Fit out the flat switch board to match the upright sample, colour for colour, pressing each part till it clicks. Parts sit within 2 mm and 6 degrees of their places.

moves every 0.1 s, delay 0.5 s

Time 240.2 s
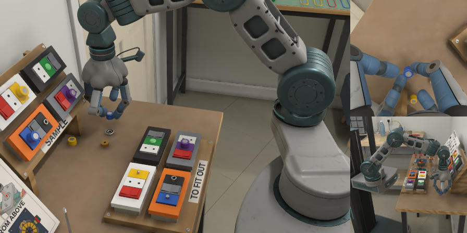C536 R455643445500600500478500403048t500467629i518500660m500534627r482500660e522556428

R522500447
R522500447
R521500447e517496485
R521500447
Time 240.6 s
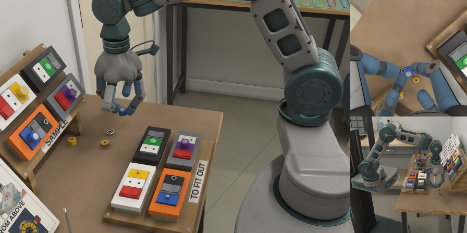C536 R465636437499600500478500403048t500467629i518500660m500534627r482500660e533549424

R522500446
R521500446
R521500447
R520500450
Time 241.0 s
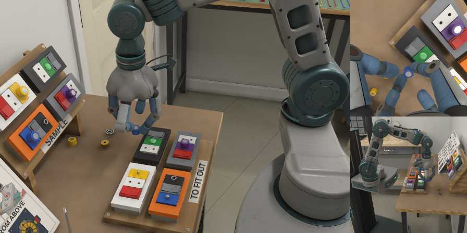C536 R475635415499600501477501403048t500467629i518500660m500534627r482500660e543544416

R518500456
R514501465
R509502477e495497499
R505502487e494497501
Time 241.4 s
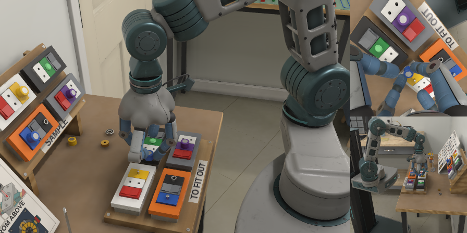C536 R484635393500600501477501403048t500467629i518500660m500534627r482500660e549542411

hold
R501501499499500500500
R500500500
hold
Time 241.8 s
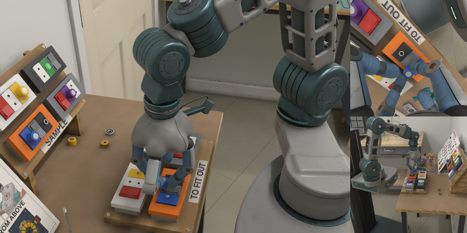C536 R492635375500600501477501403048t500467629i518500660m500534627r482500660e550541407

hold
R500502500
R501503500
R501505500
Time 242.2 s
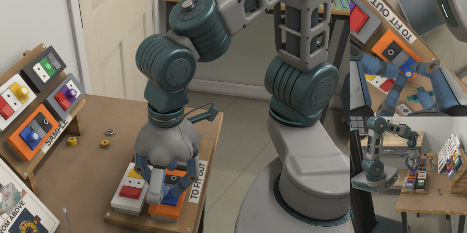C536 R493636371500600500478500403048t500467629i518500660m500534627r482500660e548541407

R500505500
R500505500
R500504500
hold
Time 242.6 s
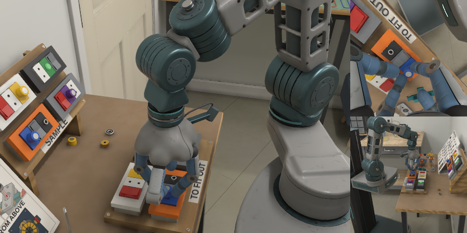C536 R493636371500600499477499403048t500467629i518500660m500534627r482500660e548541407

hold
R500500500
hold
hold
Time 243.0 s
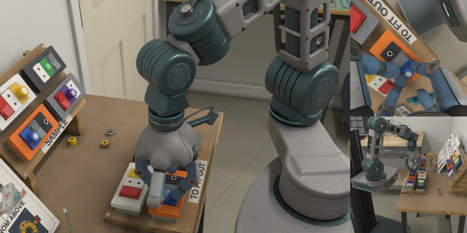C536 R493638371500600500477499403048t500467629i518500660m500534627r482500660e548541407

Ri504500500r496500500
Ri503500500r497500500
Ri503500500r497500500
Ri502500500r498500500
